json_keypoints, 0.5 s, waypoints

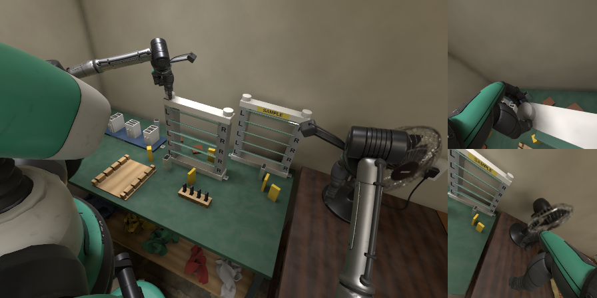R 599 -174 361, 1 -2 -100, 96 27 1, 66, tips 15 6 125, 23 87 126, 6 87 126, -10 40 66, -21 39 60. L 474 502 343, 8 3 -100, -31 -95 -5, 31, tips 16 -23 124, 25 -70 126, 6 -68 125, -10 -43 56, -22 -42 51. Base. Camera 159 -280 721, 50 61 -62, 82 -57 10
{"right": {"points": [597.9, -171.3, 480.9, 558.2, -185.6, 360.8, 640.6, -162.9, 361.2], "thumb": [15.4, 6.4, 124.6], "index": [23.5, 86.8, 125.7], "middle": [6.0, 87.0, 125.8], "ring": [-9.7, 40.1, 66.1], "little": [-21.0, 39.0, 59.7]}, "left": {"points": [465.2, 498.1, 462.7, 466.5, 477.3, 341.8, 482.4, 525.9, 344.5], "thumb": [15.6, -22.8, 124.4], "index": [24.9, -69.6, 125.8], "middle": [5.6, -68.3, 124.9], "ring": [-10.4, -43.0, 56.0], "little": [-22.0, -41.7, 51.0]}, "base": [0.0, 0.0, 0.000]}

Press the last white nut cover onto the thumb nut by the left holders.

{"right": {"points": [597.4, -171.0, 480.8, 557.8, -185.3, 360.6, 640.1, -162.6, 361.1], "thumb": [15.4, 6.5, 124.6], "index": [23.9, 87.0, 125.7], "middle": [6.4, 87.3, 125.8], "ring": [-9.8, 40.2, 65.4], "little": [-20.8, 39.0, 59.8]}, "left": {"points": [463.8, 498.3, 464.3, 464.3, 473.7, 343.1, 482.5, 529.9, 346.2], "thumb": [15.8, -17.6, 124.2], "index": [24.2, -75.2, 125.9], "middle": [5.7, -73.7, 125.0], "ring": [-10.6, -43.2, 56.0], "little": [-21.6, -41.6, 51.1]}}
